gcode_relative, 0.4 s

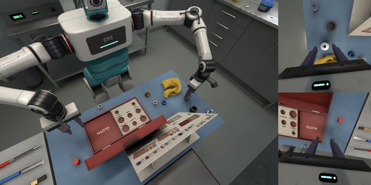R 369 -332 168, 0 0 -100, 0 -100 0, 50. L 514 356 68, 0 0 -100, 12 -99 0, 66. Base. Camera 697 -199 783, -45 32 -83, 56 83 2

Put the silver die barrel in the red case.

T2 G91 G1 X0.3 Y-1.4 Z-27.6
